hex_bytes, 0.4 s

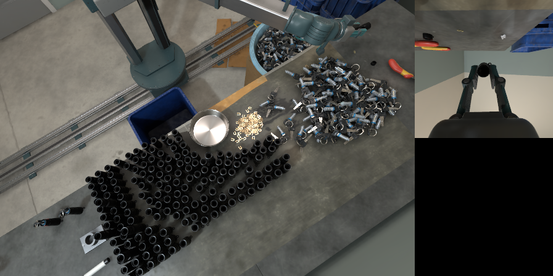R 493 701 643, 84 42 35, -41 6 91, 24. Base. Camera 1541, -11 94 31, 99 12 0

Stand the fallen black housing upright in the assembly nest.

800800800800800800FFF7FF510800
